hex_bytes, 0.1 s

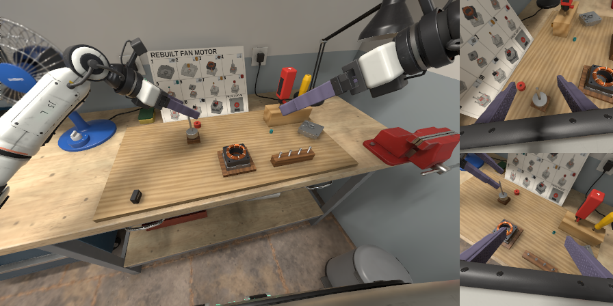R 181 177 348, -42 71 57, 80 0 60, 128. L -147 272 472, 53 68 50, 69 0 -73, 90. Base. Camera 1329, 0 72 69, 100 0 0

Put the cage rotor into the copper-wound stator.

8008008008008008000007A3802857800800800928800800800
